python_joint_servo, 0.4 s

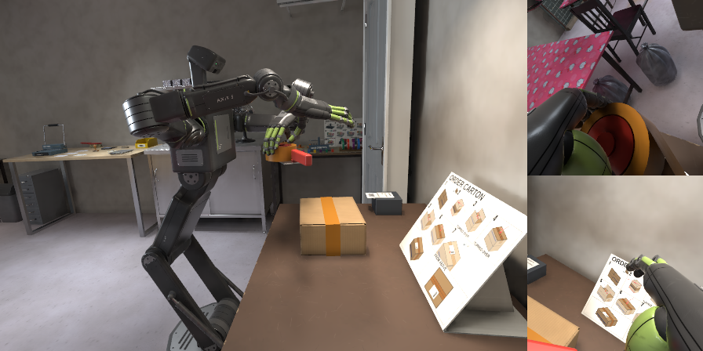R joints 135 74 -121 101 122 -46 6, 500 -283 422, 10 45 -89, 93 29 25, 96, tips 16 -36 106, 21 129 108, 4 130 108, -12 131 104, -31 125 84. L joints 84 2 -61 86 107 -91 -40, 346 -107 360, 0 -1 -100, 59 80 0, 96, tips 16 13 122, 21 -109 123, 5 -105 126, -12 -102 123, -28 -99 105. Torso joints 466. Base. Camera 568 -1173 528, -25 94 -23, 97 24 -7
right.servo_j([2.348, 1.299, -2.118, 1.757, 2.121, -0.802, 0.109])
right.gripper.move(0.096)
right.move_thumb(0.016, -0.036, 0.106)
right.move_index(0.021, 0.129, 0.108)
right.move_middle(0.004, 0.130, 0.108)
right.move_ring(-0.012, 0.131, 0.104)
right.move_little(-0.031, 0.125, 0.084)
left.servo_j([1.461, 0.040, -1.060, 1.504, 1.863, -1.585, -0.695])
left.gripper.move(0.096)
left.move_thumb(0.016, 0.013, 0.122)
left.move_index(0.021, -0.109, 0.123)
left.move_middle(0.005, -0.105, 0.126)
left.move_ring(-0.012, -0.102, 0.123)
left.move_little(-0.028, -0.099, 0.105)
torso.move(0.466)
base.move(0.000, 0.000, 0.000)

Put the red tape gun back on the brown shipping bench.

right.servo_j([2.355, 1.308, -2.117, 1.767, 2.115, -0.806, 0.115])
right.move_thumb(0.015, -0.036, 0.106)
right.move_index(0.021, 0.130, 0.107)
right.move_little(-0.030, 0.124, 0.084)
left.servo_j([1.465, 0.040, -1.058, 1.514, 1.863, -1.583, -0.685])
left.gripper.move(0.088)
left.move_thumb(0.011, -0.022, 0.125)
left.move_index(0.019, -0.076, 0.129)
left.move_middle(0.007, -0.085, 0.126)
left.move_ring(-0.010, -0.096, 0.123)
base.move(0.057, -0.086, -0.152)
